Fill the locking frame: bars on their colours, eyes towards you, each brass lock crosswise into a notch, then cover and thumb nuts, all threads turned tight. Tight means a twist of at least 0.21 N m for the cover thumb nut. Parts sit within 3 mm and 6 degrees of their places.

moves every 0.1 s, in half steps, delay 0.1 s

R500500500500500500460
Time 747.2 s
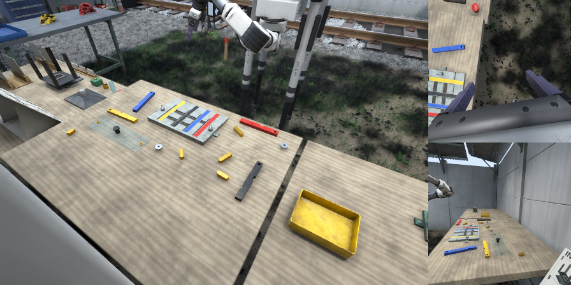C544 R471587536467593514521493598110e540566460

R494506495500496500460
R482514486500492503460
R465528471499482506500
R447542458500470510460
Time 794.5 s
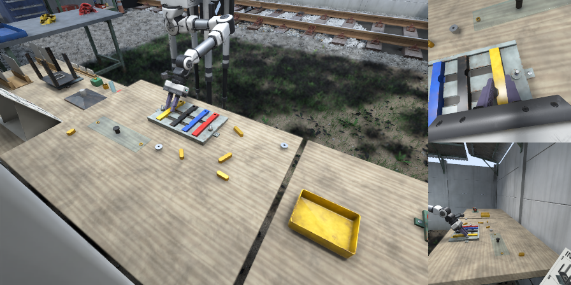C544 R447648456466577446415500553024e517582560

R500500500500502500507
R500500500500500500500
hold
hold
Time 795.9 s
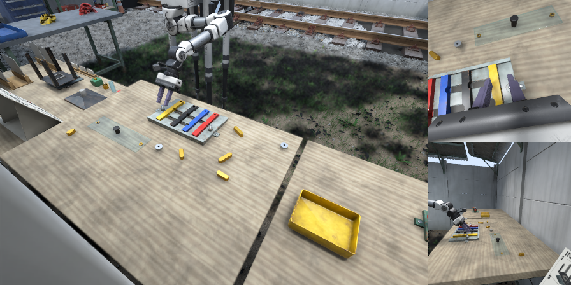C544 R434636452466577446416500554042e511576554

R389494464498498501500
R390500466497498502500
R392500467
R390500466496500501500
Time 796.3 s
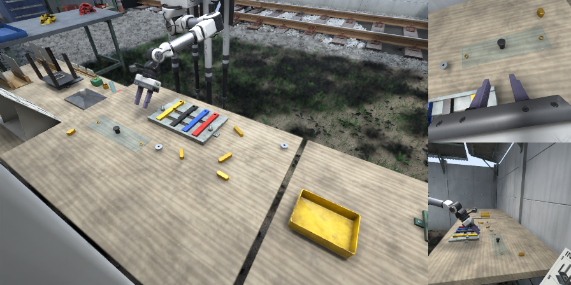C544 R411635445465576444415500553042e497575539

R390500466
R390500466497498502500
R392498465
R392498465497498502500
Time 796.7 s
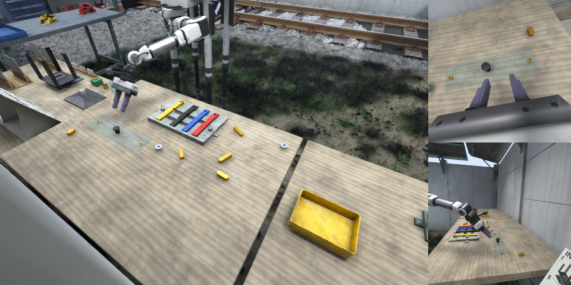C544 R388635438465574443414500552042e479578527

R390498466e402504462
R392500467496498501500e398508465
R392498467
R393502466497500502500
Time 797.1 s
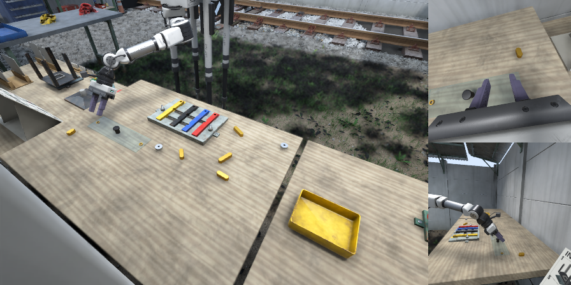C544 R366635431465573441414500551042e457580520

R396506467497500502500
R412516472
R433522478
R462528486498498501500
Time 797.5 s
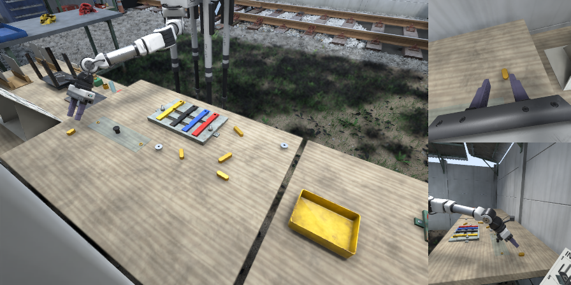C544 R347638425465572441414500551042e437586517

R482526493
R498516497498500501500
hold
hold
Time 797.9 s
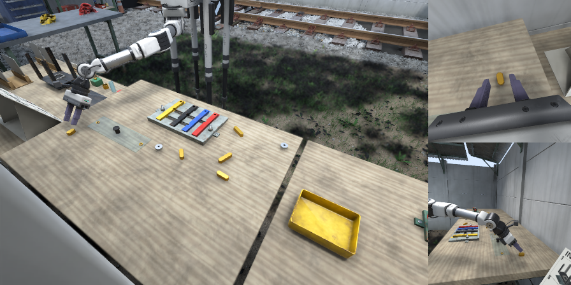C544 R345642424464572440414500551042e435588517

hold
R498508497
R497516492500498500500
R493526488
R492532483499496498500
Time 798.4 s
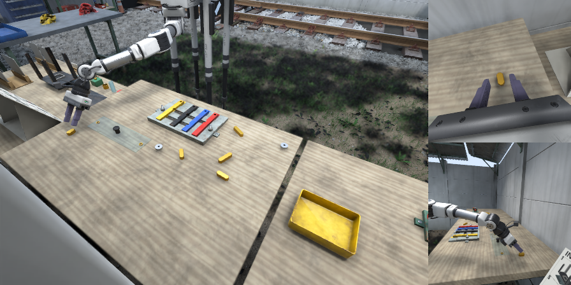C544 R344644423465572440413500550042e432590518

R491532485
R492524486
R494516492
R496510495
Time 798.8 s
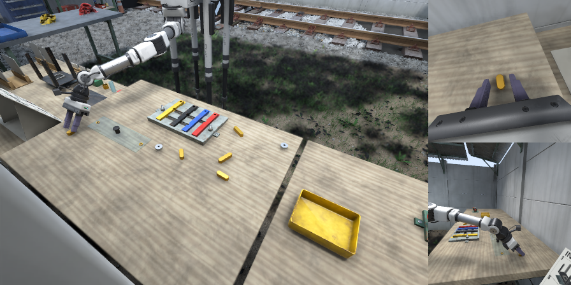C544 R343650420466572439413500549042e427595518

R498506497
R499502498
hold
R502500499500500500460
